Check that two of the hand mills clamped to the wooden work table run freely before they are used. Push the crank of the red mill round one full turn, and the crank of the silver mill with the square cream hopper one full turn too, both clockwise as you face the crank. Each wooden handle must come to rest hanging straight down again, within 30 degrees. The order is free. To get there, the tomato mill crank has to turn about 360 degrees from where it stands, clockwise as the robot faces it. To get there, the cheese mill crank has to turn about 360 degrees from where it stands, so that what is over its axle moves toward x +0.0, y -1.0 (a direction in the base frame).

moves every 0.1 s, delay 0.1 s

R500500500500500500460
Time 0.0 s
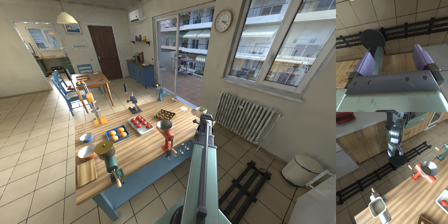C533 R561658394500600500581500559094e553610370

R503500504501500501460
R509500509503500502460
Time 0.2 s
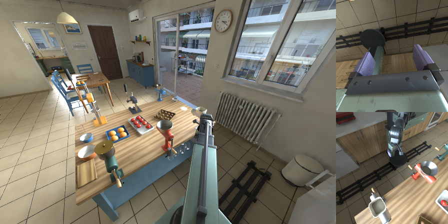C533 R561658395499600501581500559087e554610371

R517500517505500503460
R525499525507500505460
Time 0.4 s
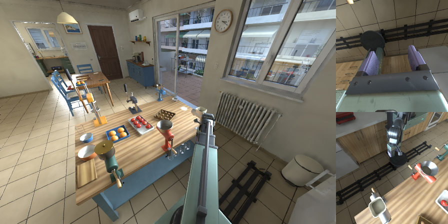C533 R565658399497600504581500559059e558610373

R532498534509500507460
R538497540511500508460
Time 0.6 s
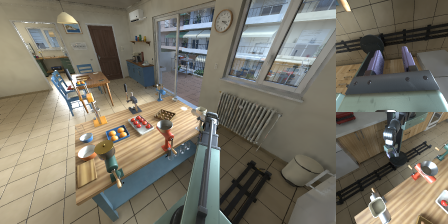C533 R570658404493599509581500559039e562610375

R542495543512500508469
R543493544513501508500
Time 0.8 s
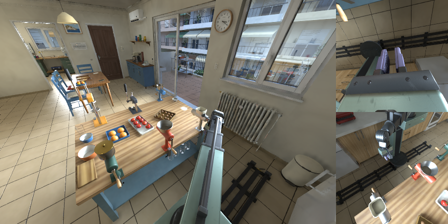C533 R578657413487598517581501559010e571610380

R543492544513501508500
R542491543513500508500
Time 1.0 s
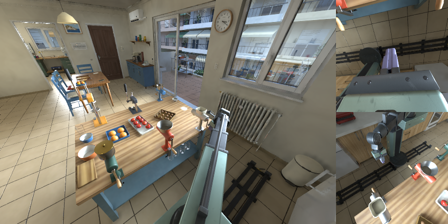C533 R588656423481594526581500558000e582610386

R542489543513500509500
R542488543513500509500
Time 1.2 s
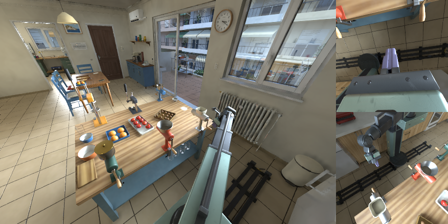C533 R599653435473589537581500558000e599610396

R542487543513501508500
R542485543513501508500
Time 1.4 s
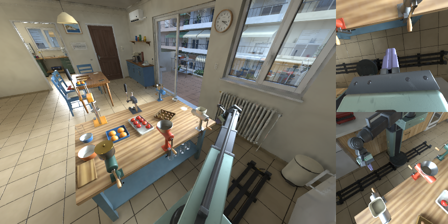C533 R606651442469585543581500559000e605610399

R537486539511500508500
R531488531509500507500
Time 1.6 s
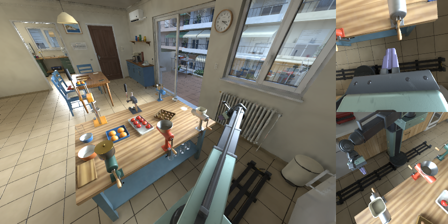C533 R616648451464578551581500558000e616610405

R521490522507500505500
R513493514505501503500
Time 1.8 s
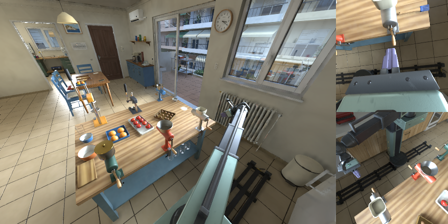C533 R622645458459573556581501558000e627610411

R507496508503501501500
R503498503
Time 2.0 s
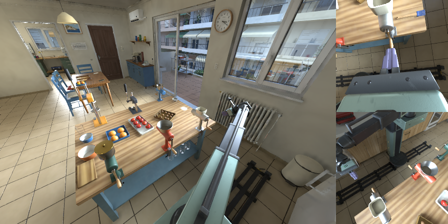C533 R624644460459571558582500558000e629610412

R501499501
hold
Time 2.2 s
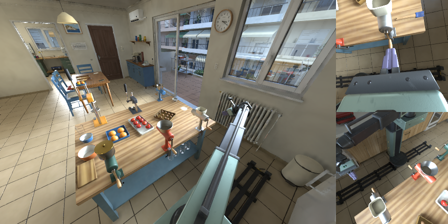C533 R625644461459571558582500558000e629610412

R500500500500500500500
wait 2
B500495500
B500484500
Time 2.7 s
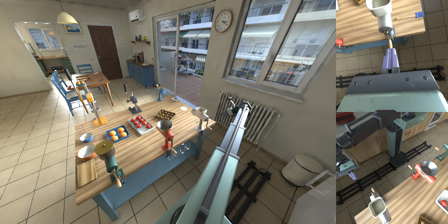C533 R625644461459571558582500558000e629610412

B500474500
B500474500
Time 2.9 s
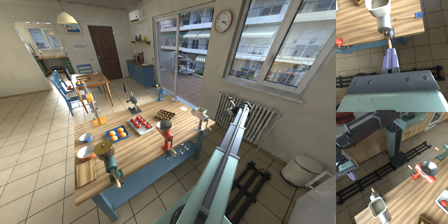C533 R625643461459571558582500558000e630609413

B500486500
hold
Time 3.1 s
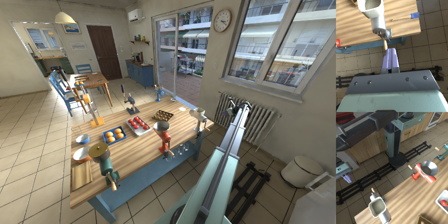C533 R624644460459571558582500558000e629610412

R498498499
hold
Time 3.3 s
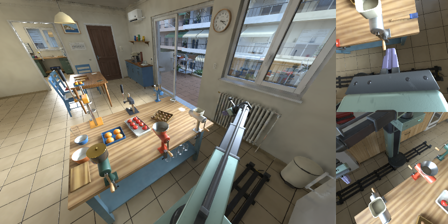C533 R625644461459571558582500558000e629610412

hold
hold
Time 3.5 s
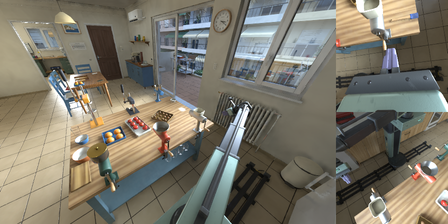C533 R625644461459570558582500558000e629610412

hold
R500502500
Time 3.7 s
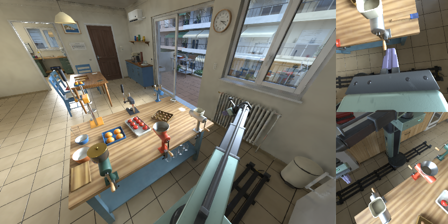C533 R625644461459570558582500558000e629610412

R500507500e500507500
R500512500e500512500
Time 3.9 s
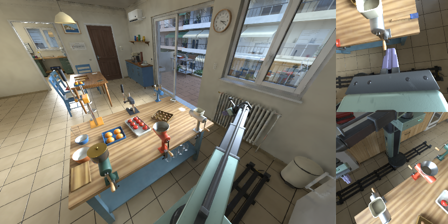C533 R625644461459571558582500558000e629610412

R500517500e500517500
R500521500e500520500
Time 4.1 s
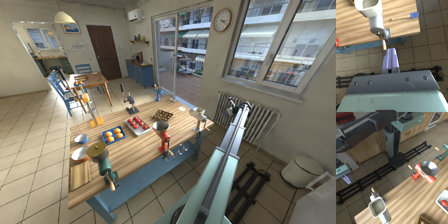C533 R625644461459571558582500558000e629610412

R500525500e500522501
R500528500e499522502
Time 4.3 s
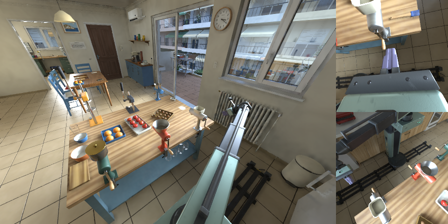C533 R625644461459571558582500558000e629611413

R500527500e499521502
R500527500e500521501
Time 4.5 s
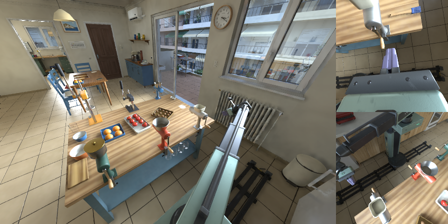C533 R624644461460572557582500558000e629611413

R500526500e500521501
R500525500e500521500
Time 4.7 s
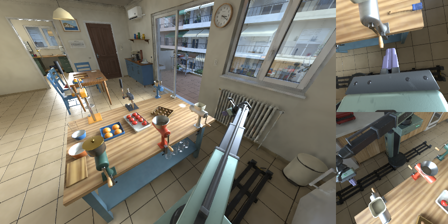C533 R624645461460572557582500558000e629610413

R500525500e500521500
R500526500e500521501
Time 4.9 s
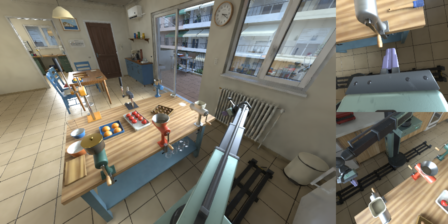C533 R624645461460572557582500558000e629610413

R500526500e500521501
R500526500e500521500
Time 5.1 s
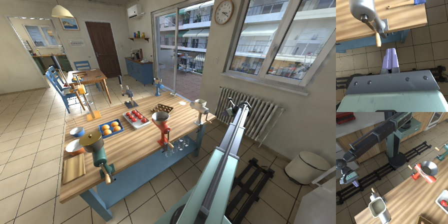C533 R624645461460572557582500558000e629610413

R501525500e500521500
R500526500e500521500
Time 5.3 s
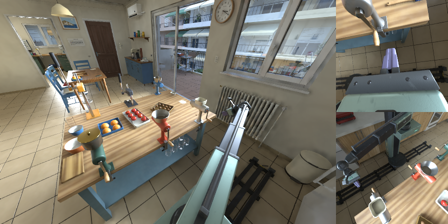C533 R624645461460572557582500558000e629610413

R500525500e500521500
R500526500e500521500
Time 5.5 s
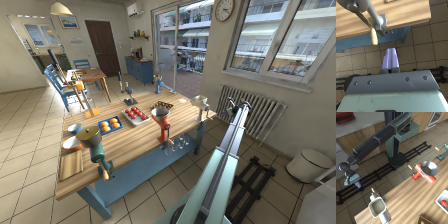C533 R625645461460572557582500558000e629610413

R500525500e500521500
R500525500e500521500
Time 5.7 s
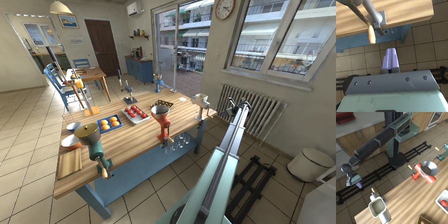C533 R625645461460572557582500558000e629610413

R500526500e500521500
R500525500e500521500
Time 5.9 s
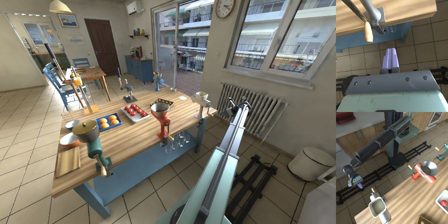C533 R625644461460572557582500558000e629611413

R500521500e501521499
R500516500e501518498
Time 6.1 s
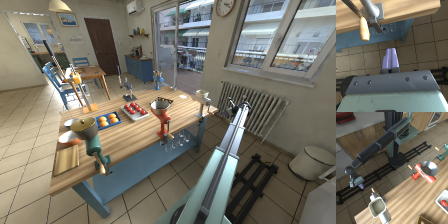C533 R624644461460572557582500558000e629610413

R500509500e501510499
R500503500
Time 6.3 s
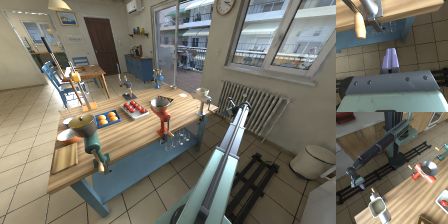C533 R624644461459571558582500558000e629610413

hold
hold
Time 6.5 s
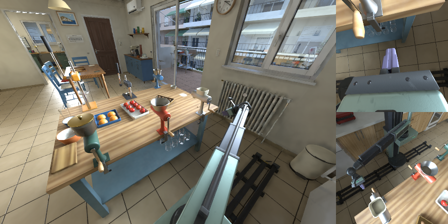C533 R624644461459570558582500558000e629610412

hold
R493499500501500501500
R486497500502500502500
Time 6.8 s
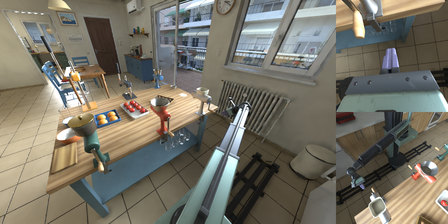C533 R624644461459570558582500558000e628610412

R479495503503500502500
R474495508504500502500
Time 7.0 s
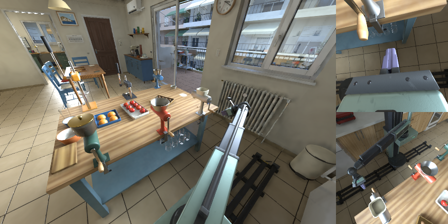C533 R621643461458569559582500558000e627610412

R473496515503500502500
R477498520
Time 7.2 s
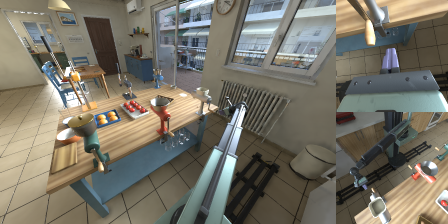C533 R616642462457567561582500558000e622610412

R481499520
R485500517
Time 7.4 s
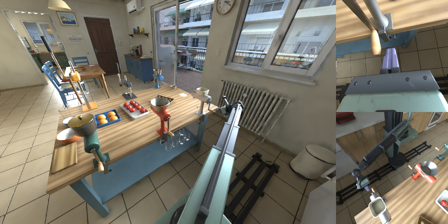C533 R610642467457566562582500558000e618610416

R489501512
R490502505499500499500
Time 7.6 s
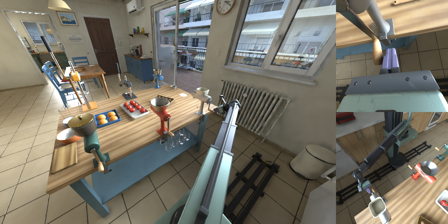C533 R607642471457566562582500558000e615610419

R488503496498500499500
R484503488498500498500
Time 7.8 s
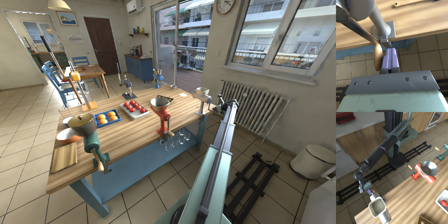C533 R605642472457566561582500558000e613610421

R477502480499500499500
R470498473501500501500
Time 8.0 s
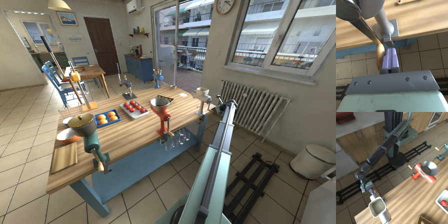C533 R601643469458568560582500558000e609610419

R469490469506500505500
R472481470512499509500
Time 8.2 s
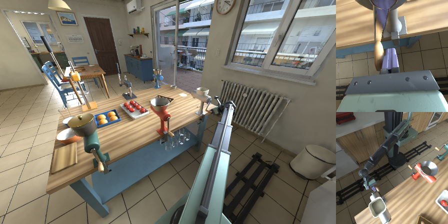C533 R593642462457566561582500557000e600610408

R476470477518499512500
R479461486522500515500
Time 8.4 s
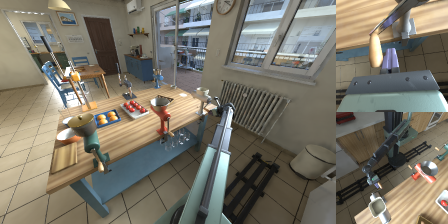C533 R587637456452556568582500558000e597610399

R483455495524500517500
R488452504525500517500
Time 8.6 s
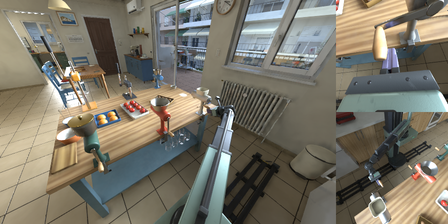C533 R583628453447538576582500558000e596610394

R495451509524499517500
R503451511524499517500
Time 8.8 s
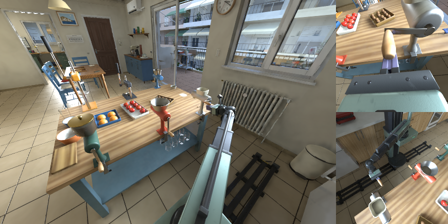C533 R581618455443517580582500558000e596610394

R513455514522500515500
R521460517520501514500
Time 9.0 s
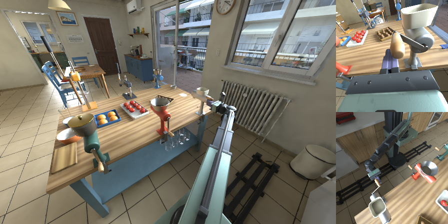C533 R581610456442501581581500558000e597610395

R528467519516500512500
R533474521513500509500
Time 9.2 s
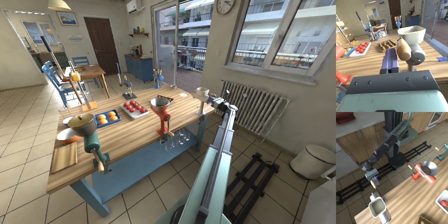C533 R585602460443484580582500558000e600610399

R538483522508501505500
R540492522
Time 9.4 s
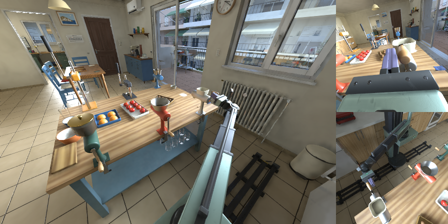C533 R592596464444473578581500558000e606610405

R540503522498500499500
R537514521493500496500
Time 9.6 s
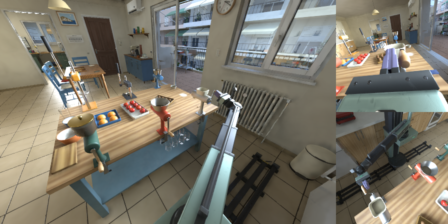C533 R603595470445470578582500558000e618610413

R531524521488500492500
R524533521484500488500
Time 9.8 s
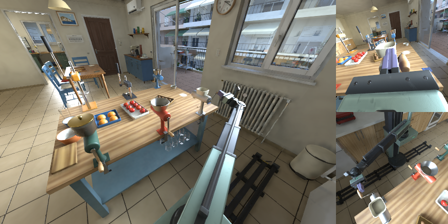C533 R609598474444475579581500558000e622610415

R516541517481500486500
R508545512478501485500
